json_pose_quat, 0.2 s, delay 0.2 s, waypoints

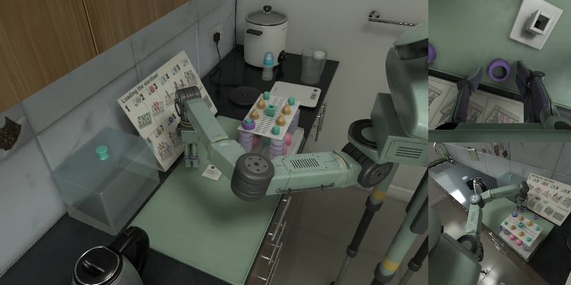R 769 -70 892, 0 0 -100, -13 99 0, 62. Base. Camera 461 786 1701, 20 -75 -64, -97 -24 -2
{"arm": {"position": [0.769, -0.070, 0.892], "rotation": [0.001, 0.067, -0.998, -0.001], "gripper": 0.062}, "base": [0.000, 0.000, 0.000]}

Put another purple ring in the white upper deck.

{"arm": {"position": [0.768, -0.070, 0.887], "rotation": [0.001, 0.068, -0.998, -0.001], "gripper": 0.035}}
